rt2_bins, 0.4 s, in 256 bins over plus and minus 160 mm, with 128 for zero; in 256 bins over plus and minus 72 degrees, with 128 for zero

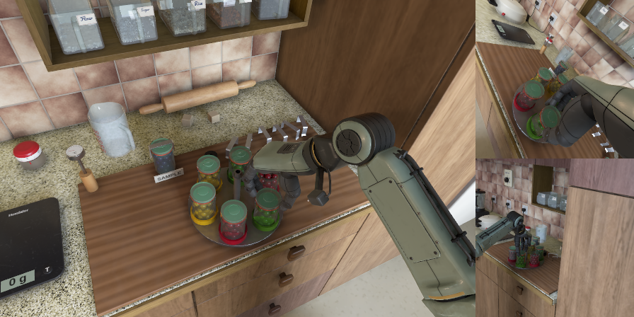R 484 55 117, 1 0 -100, 92 38 1, 50, tips 19 20 148, 31 89 150, 8 89 150, -14 52 68. Base. Camera 185 336 654, 58 -38 -73, -51 -86 4

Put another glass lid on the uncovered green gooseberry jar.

0 139 103 148 128 128 120 110 128 121 128 128 136 128 128 136 128 128 126 132 128 128 128
